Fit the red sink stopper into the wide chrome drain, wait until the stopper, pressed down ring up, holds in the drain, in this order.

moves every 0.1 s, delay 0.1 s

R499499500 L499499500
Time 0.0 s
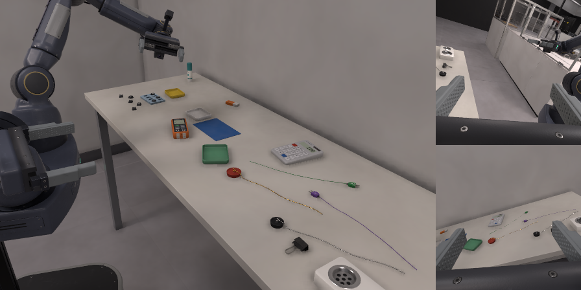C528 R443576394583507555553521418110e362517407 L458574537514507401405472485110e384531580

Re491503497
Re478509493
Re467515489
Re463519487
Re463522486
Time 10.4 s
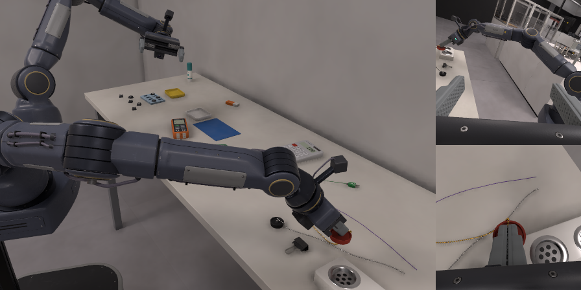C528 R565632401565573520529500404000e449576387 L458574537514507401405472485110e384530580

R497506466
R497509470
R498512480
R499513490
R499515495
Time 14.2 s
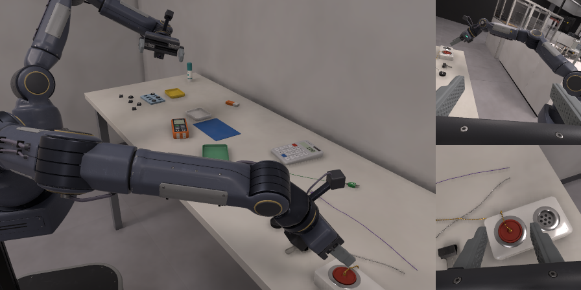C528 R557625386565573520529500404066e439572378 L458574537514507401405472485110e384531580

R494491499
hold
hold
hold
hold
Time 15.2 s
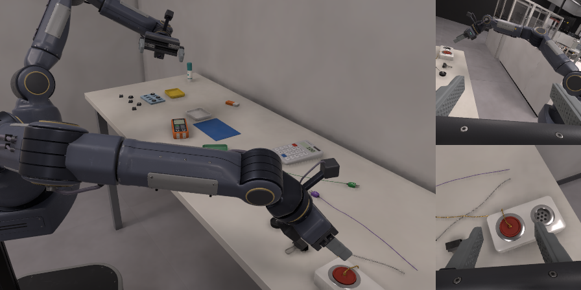C528 R555622385565573520529500404066e438570377 L458574537514507401405472485110e384531580

hold
hold
hold
hold
hold
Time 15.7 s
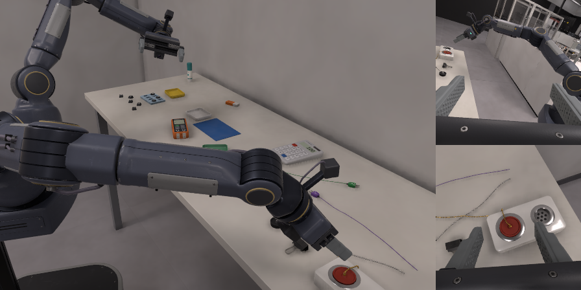C528 R555622385565573520529500404066e438570377 L458574537514507401405472485110e384531580

hold
hold
hold
hold
hold
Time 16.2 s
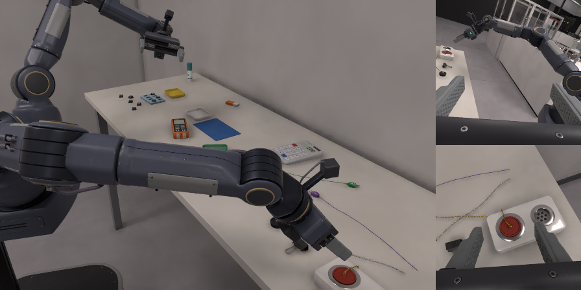C528 R555622385565573520529500404066e438570377 L458574537514507401405472485110e384531580

done
